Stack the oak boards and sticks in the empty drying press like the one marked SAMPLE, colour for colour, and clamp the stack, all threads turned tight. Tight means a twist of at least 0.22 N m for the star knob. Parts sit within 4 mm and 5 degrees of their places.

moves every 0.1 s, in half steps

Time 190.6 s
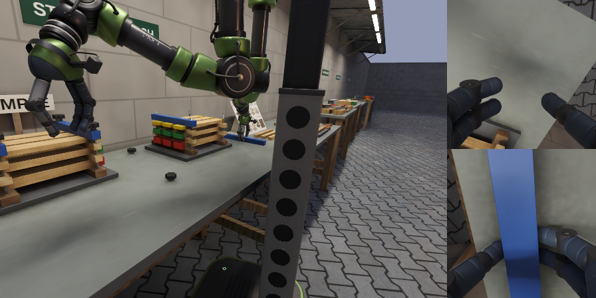C516 R535583602500600500443500418027t500477646i512522647m488522647e534498507 L424524361500600500475500403037t500528645i512474646m488473647e505498406

Rt500521492i500484495m500487495
Rt500523490i500482494m500484494
R500496500
R500486500t500521491
R500470500
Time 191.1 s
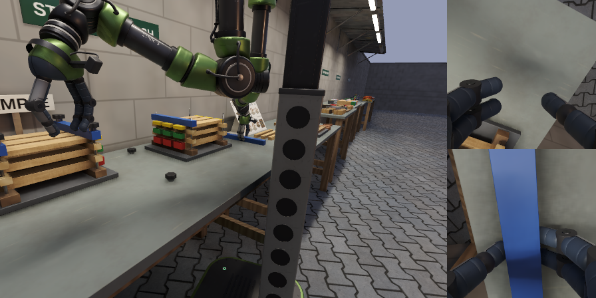C516 R535583602500600500443500418024t500480645i512521647m488521646e534498507 L425524361500600500475500403037t500528645i512474646m488473647e505498406

R498440498
R492410494
R472382487
R450368479
R421370470
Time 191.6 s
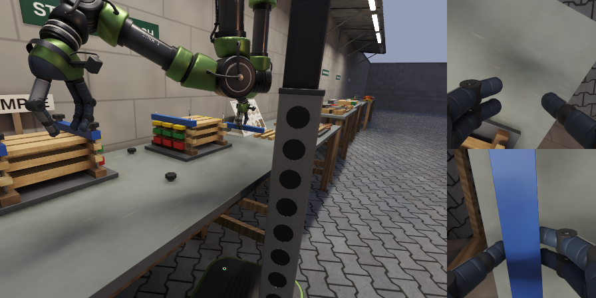C516 R531565601500600500443500418024t500480645i512521647m488521646e535498501 L425524361500600500475500403037t500528645i512474646m488473647e505498406

R399384460498502502500
R381398454
R373410451496504502500
R367416449
R367418449
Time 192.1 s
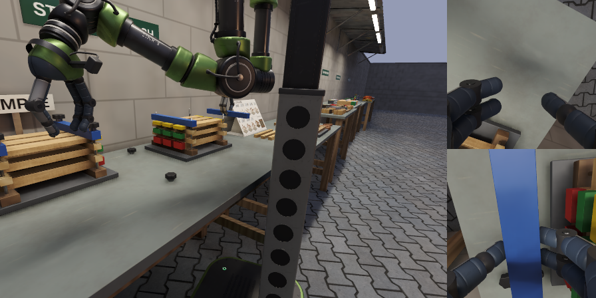C516 R504542590500600499442499419024t500480645i512521647m488521646e537498502 L424524361500600500475500403037t500528645i512474646m488473647e505498406

R371422451498502502500
R381428456
R403446464498502504500
R425466470
R454492481496502502500
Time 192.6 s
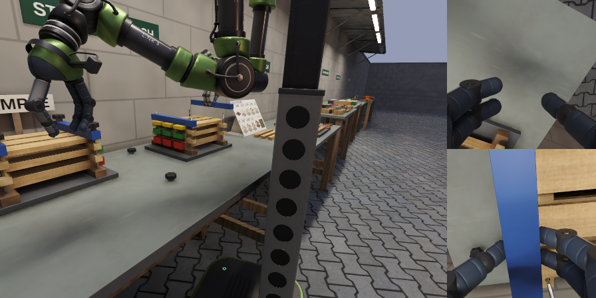C516 R484530583499600499441498419024t500480645i512521647m488521646e532498509 L424524361500600500475500403037t500528645i512474646m488473647e505498406

R478510490
R494516496
hold
hold
hold
hold
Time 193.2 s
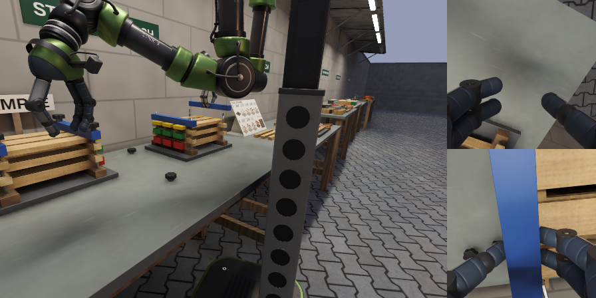C516 R481532582498600497441497420024t500480645i512521647m488521646e531498510 L425524361500600500475500403037t500528645i512474646m488473647e505498406

R494498490
R488498480
R481502470502500500500
R477510468
R483518474
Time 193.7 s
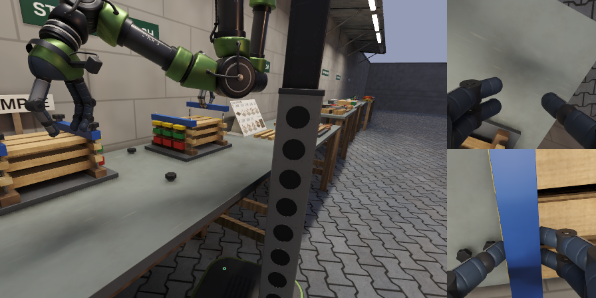C516 R478533578498600498441498420024t500480645i512521647m488521646e531498510 L424524361500600500475500403037t500528645i512474646m488473647e505498406

R490522484
R498520494
R500516498t500520492i500481493m500483493
hold
hold
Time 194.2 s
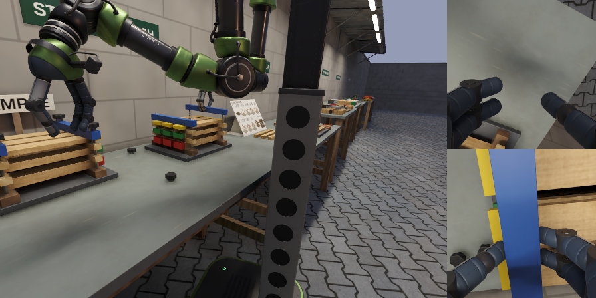C516 R477537576499600498441498420024t500480645i512521647m488521646e532498509 L424524361500600500475500403037t500528645i512474646m488473647e505498406

hold
hold
R502508500
R502516500
R502530500
R502536500500500500500
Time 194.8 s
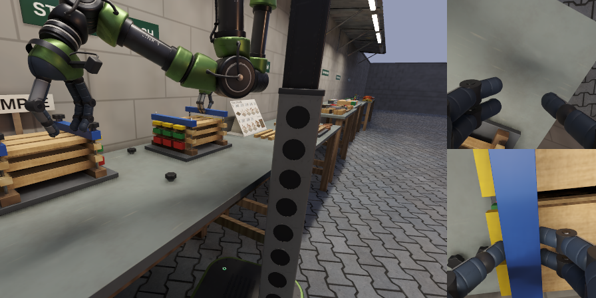C516 R477541576499600498441498420024t500480645i512521647m488521646e532498508 L424524361500600500475500403037t500528645i512474646m488473647e505498406

R502536498
R502528498t500515495i500486496m500487496
R502516498t500505499i500495499m500495499
Rt500499500i500501500m500501500
Rt500498500i500502500m500502500
Rt500497500i500503500m500503500
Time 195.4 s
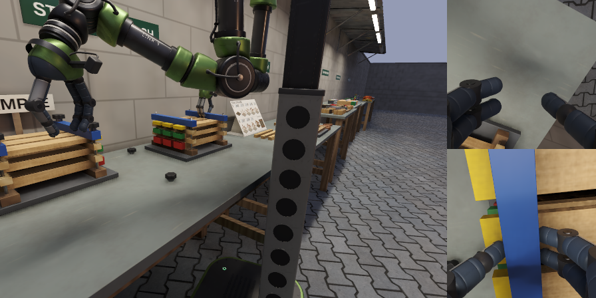C516 R477545576499600498441498420028t500478645i512523647m488523646e533498508 L424524361500600500475500403037t500528645i512474646m488473647e505498406

R502500500t500496500i500504500m500504500
Rt500495500m500504500
R502500500t500496500m500502500
hold
hold
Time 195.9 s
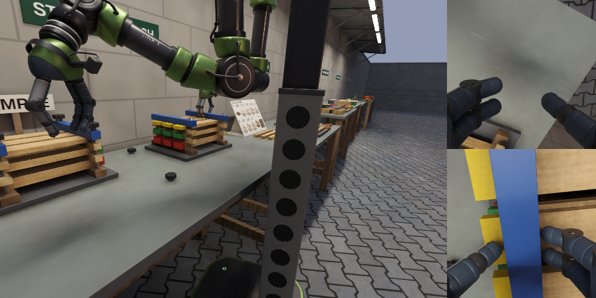C516 R477546576499600498441498420037t500472646i512527647m488527646e533498508 L424524361500600500475500403037t500528645i512474646m488473647e505498406

Rt500499500
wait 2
R502486500
R502470500t500496500i500504500m500504500
R502444508500498500500t500493500i500508500m500507500
R502428518500494500500m500507500
R503438546500484498500
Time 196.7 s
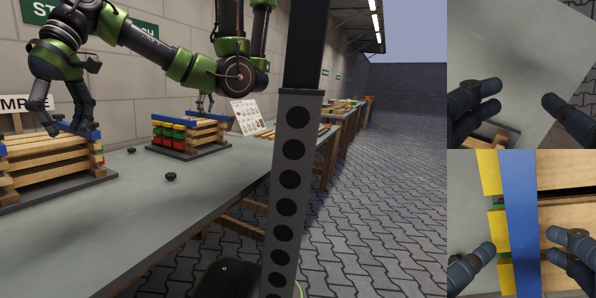C516 R477538577499600498442498419049t500466646i512533647m488532647e532498509 L424524361500600500475500403037t500528645i512474646m488473647e505498406

R504464574500472498500
R504492612502460500500
R505512640502450500500
R505522658504444500500
R507530662504442500500
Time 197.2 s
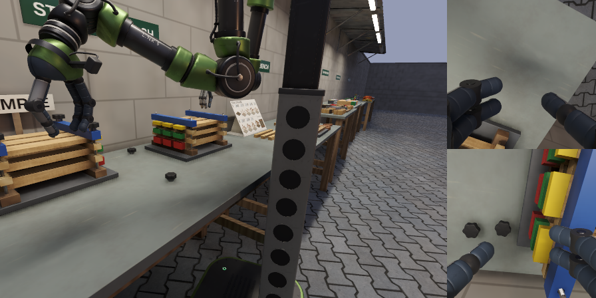C516 R477536600500600498467498406052t500465645i512535647m488534646e524497519 L424524361500600500475500403037t500528645i512474646m488473647e505498406

R507550654504444502500
R505576638504450502500
R504612608504462502500
R502636576504472502500
R503642544
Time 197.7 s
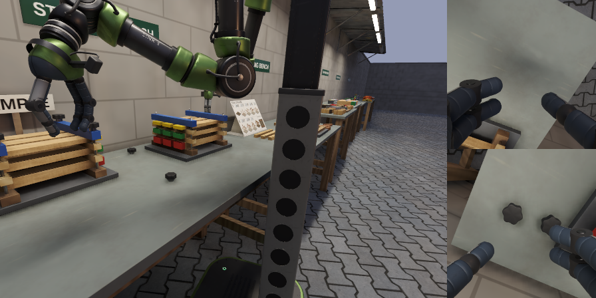C516 R477553627500600499499499400053t500465645i512535647m488534646e519493535 L425524361500600500475500403037t500528645i512474646m488473647e505498406

R502632520504490502500
R502602506
R502570498
R502538496
hold
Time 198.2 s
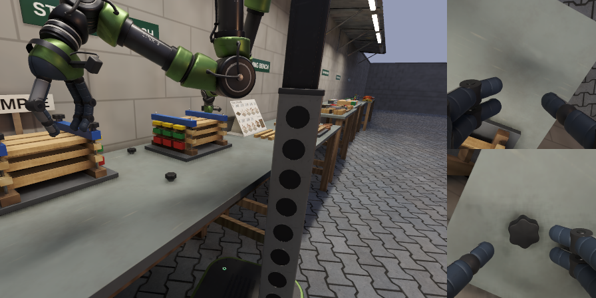C516 R478574630500600500504500400053t500465645i512535647m488534646e517491540 L425524361500600500475500403037t500528645i512474646m488473647e505498406

hold
R500500498
hold
hold
R502506498
R502514498500502498500
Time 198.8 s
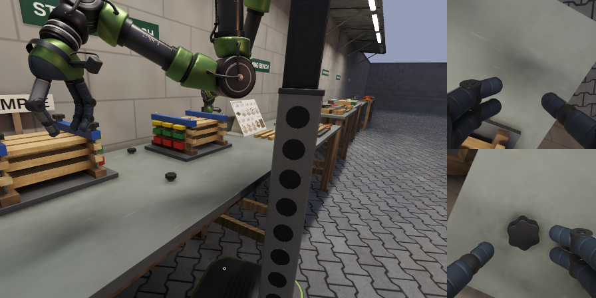C516 R477575630500600500504500400053t500465645i512535647m488534646e517491540 L425524361500600500475500403037t500528645i512474646m488473647e505498406

R502528496
R502536496t500504500i500495500m500496500
R502536496t500505500m500495500
R502528498t500505500i500494500m500495500
Rt500505500i500494500m500495500
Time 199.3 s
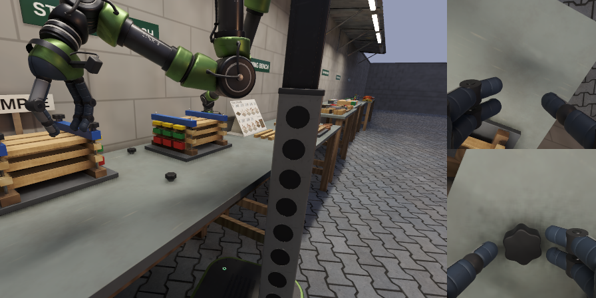C516 R478581630501600500503500400045t500468646i512531647m488531647e515489543 L424524361500600500475500403037t500528645i512474646m488473647e505498406

R502506498t500505500i500494500m500495500
Rt500505500i500494500m500495500
Rt500505500i500494500m500495500
Rt500502500i500494500m500495500
Ri500498499m500499500
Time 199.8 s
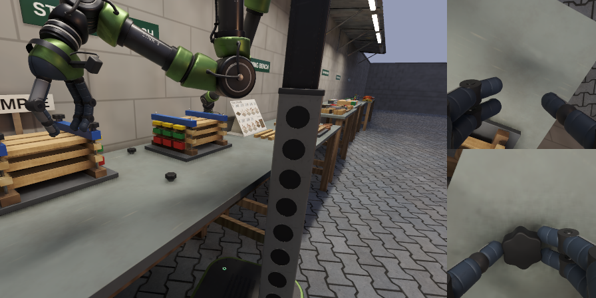C516 R478582630501600500503500400033t500474646i512524647m488524647e515489543 L425524361500600500475500403037t500528645i512474646m488473647e505498406

Rt500509497i500493497m500495498
Rt500518493i500487495m500489496
Rt500523491i500483494m500484495
Rt500521492
R500492500i500483494
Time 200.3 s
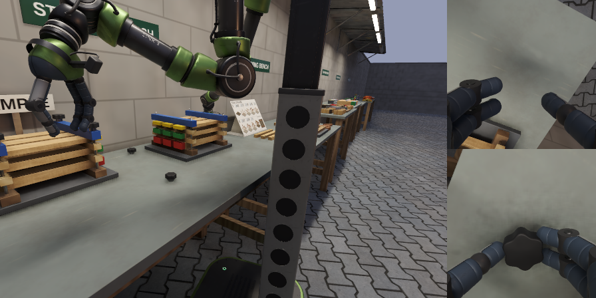C516 R478582630501600500503500400030t500476644i512523646m488524646e515489543 L425524361500600500475500403037t500528645i512474646m488473647e505498406

R500480500
R500456498
R500428496
R496396488498498500500
R488368480498494500500
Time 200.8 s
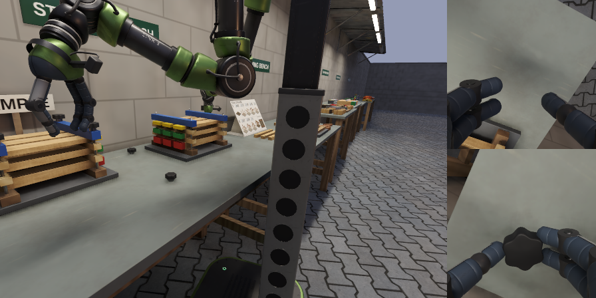C516 R477572629500600500503500400030t500476644i512523646m488524646e517491539 L424524361500600500475500403037t500528645i512474646m488473647e505498406

R477356464498488500500
R463356445498482500500
R450368425498476500500
R436382409498470500500
R428396398496466500500
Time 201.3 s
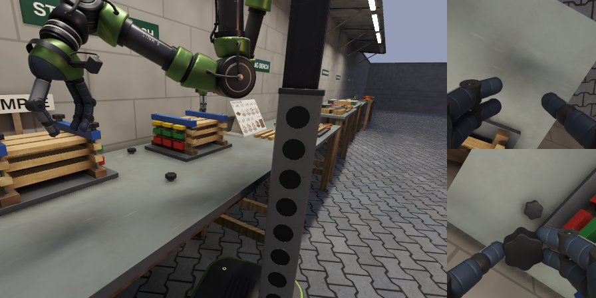C516 R467542616500600500519500402030t500476644i512523646m488524646e519495529 L425524361500600500475500403037t500528645i512474646m488473647e505498406

R424402394496464498500
R428410398496466498500
R436420407496468498500
R450438425496476500500
R463454445498482500500t500519493m500483494
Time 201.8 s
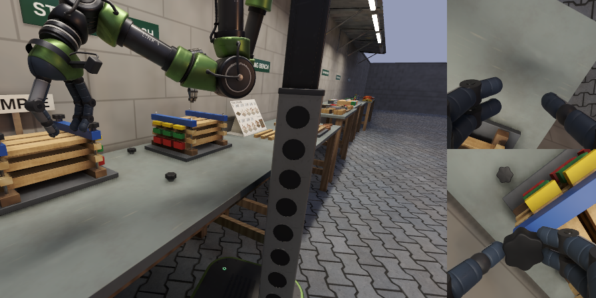C516 R454525597502600498540497408030t500476644i512523646m488524646e518496524 L424524361500600500475500403037t500528645i512474646m488473647e505498406

R479472468
R488486484498494500500
hold
R500498498
hold
hold
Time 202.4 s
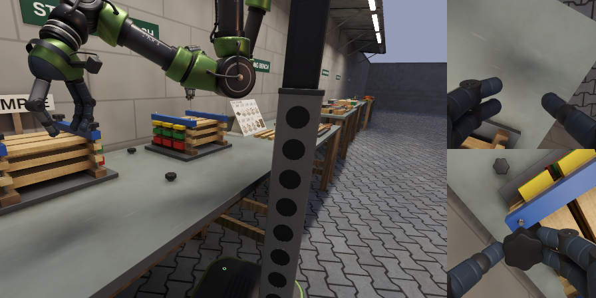C516 R452523594502600497543497410030t500476644i512523646m488524646e517495523 L424524361500600500475500403037t500528645i512474646m488473647e505498406

R504510500500500502500
R504524500
R504548500
R504562500500500502500
R504560498
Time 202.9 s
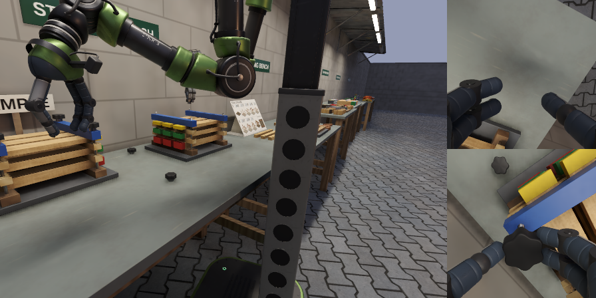C516 R452529594502600497543497410030t500476644i512523646m488524646e518496522 L425524361500600500475500403037t500528645i512474646m488473647e505498406

R504548498
R502532498
R502520500502504502500
R502510500502526502500
R504504498500550500500
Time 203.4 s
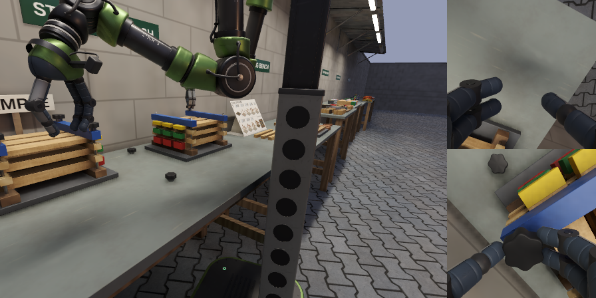C516 R452536594500600497540498408030t500476644i512523646m488524646e520496520 L425524361500600500475500403037t500528645i512474646m488473647e505498406

R502502498500576500500
R502502498500592500500
R504502498500600500500
R504502498500602500500
R502502498500596500500
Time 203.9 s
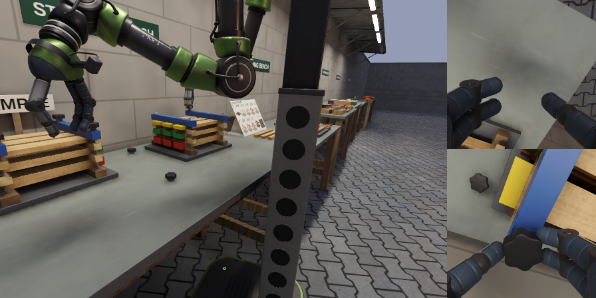C516 R452536594498600497487497401029t500476644i512522646m488524646e515495523 L424524361500600500475500403037t500528645i512474646m488473647e505498406

R502500498500584498500
R502498498500558498500
R502494500
hold
hold
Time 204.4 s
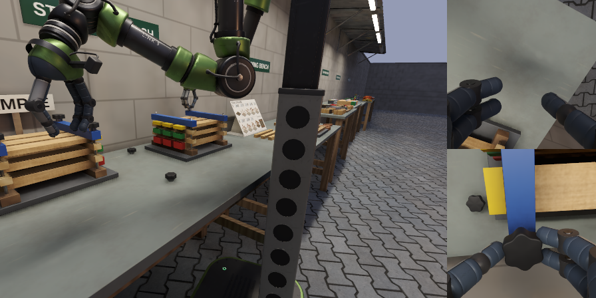C516 R452536594498600498444497417030t500476644i512523646m488524646e510493526 L424524361500600500475500403037t500528645i512474646m488473647e505498406

hold
Rt500514496i500487496m500487496
Rt500505499i500496499m500496499
Rt500499500i500501500m500501500
Rt500498500i500502500m500502500
Rt500497500i500503500m500503500
Rt500496500i500503500m500503500
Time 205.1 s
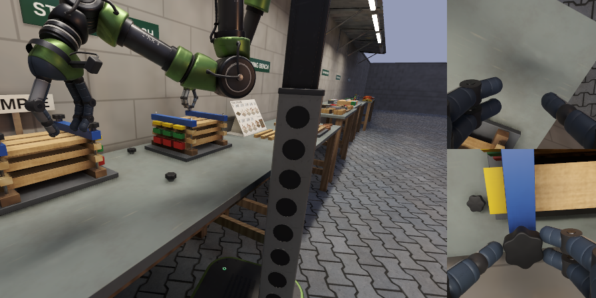C516 R452536594498600498444498417035t500473645i512526647m488527646e510493527 L425524361500600500475500403037t500528645i512474646m488473647e505498406

Rt500493500i500508500m500506500
Ri500506500
hold
Rt500498501i500502500
R502498496
R496496490502500498500
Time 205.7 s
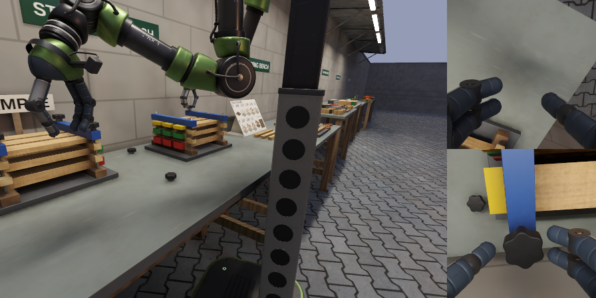C516 R452536594498600498444497418049t500466645i512533647m488532646e510493527 L424524361500600500475500403037t500528645i512474646m488473647e505498406

R492494478504498498500
R505496460504484498500
R519498442502470498500
R517500430500458498500
R497498428500452500500t500504499
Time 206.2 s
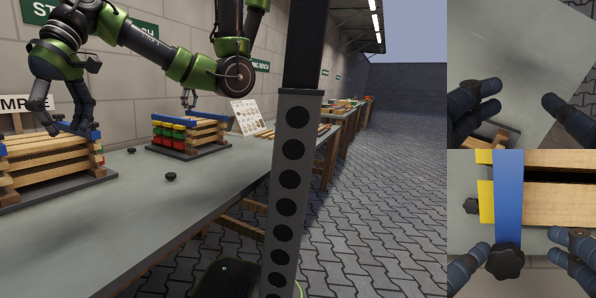C516 R454535586500600500455500411054t500461646i512533647m488532646e515496521 L424524361500600500475500403037t500528645i512474646m488473647e505498406

R469498445500450500500t500506499
R447500473500448502500t500508499
R444498515500448502500t500506499
R459500549500448502500
R499502568500448500500t500498501
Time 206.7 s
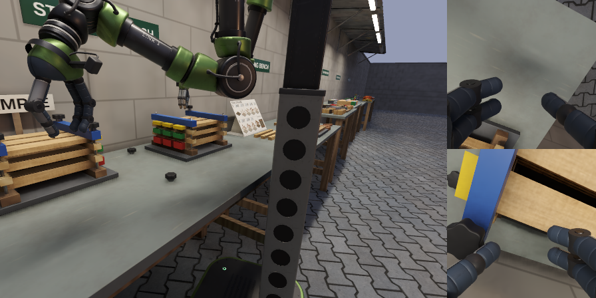C516 R446535582500600500489500401043t500472644i512533647m488533646e516496519 L424525360500600500475500403037t500528645i512474646m488473647e505498406

R535502567500450500500t500495501
R569502547502450500500t500493501
R590500522502452500500t500492501
R590502484500452500500
R569500455500454500500
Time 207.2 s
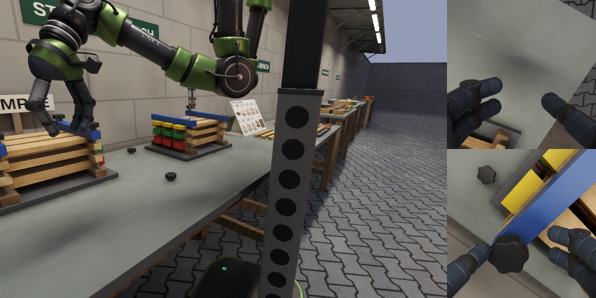C516 R457535590500600500525500403054t500461646i512533647m488533646e524498516 L425524361500600500475500403037t500528645i512474646m488473647e505498406

R529500437500462500500t500504500
R491500434500472500500t500505500
R455500453t500506500
R428502483t500503500
R434502521
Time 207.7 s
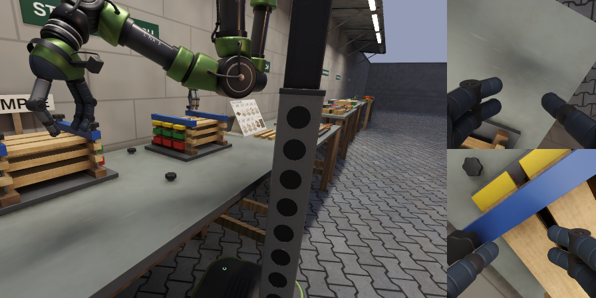C516 R458535580500600501542501409046t500469645i512533647m488533646e529498511 L425524361500600500475500403037t500528645i512474646m488473647e505498406

R451502549t500496501
R487502566t500493501
R521502568t500491501
R555500549500500500500t500491501
R576502522
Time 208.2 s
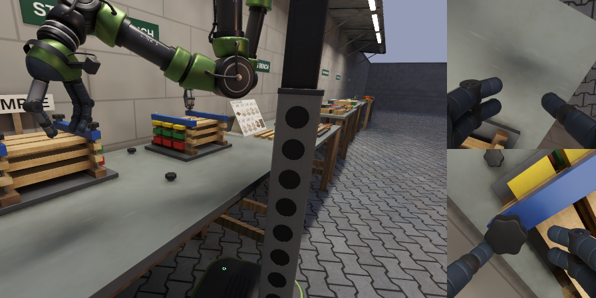C516 R450536589500600500543500410051t500464646i512533647m488533646e523497517 L424525361500600500475500403037t500528645i512474646m488473647e505498406

R570500483
R553500453t500503499
R517500434t500504499
R483500430t500506499
R449500451t500507499
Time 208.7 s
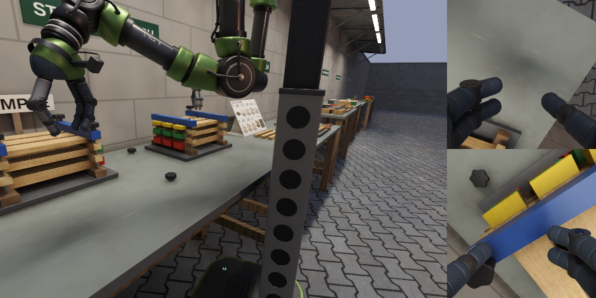C516 R462536583500600501542501409051t500465645i512533647m488533646e531498510 L425524361500600500475500403037t500528645i512474646m488473647e505498406

R426500480t500503500
R432500521
R451502549t500496501
R487502566t500493501
R519502566t500491502
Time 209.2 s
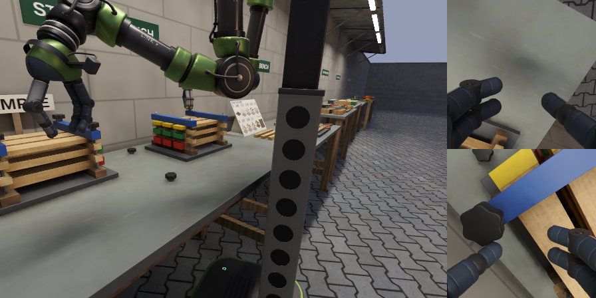C516 R449536585500600500543500410044t500472644i512533647m488533646e523497516 L424525360500600500475500403037t500528645i512474646m488473647e505498406

R531500551t500491502
Rt500496501
hold
Rt500501500
Rt500503499
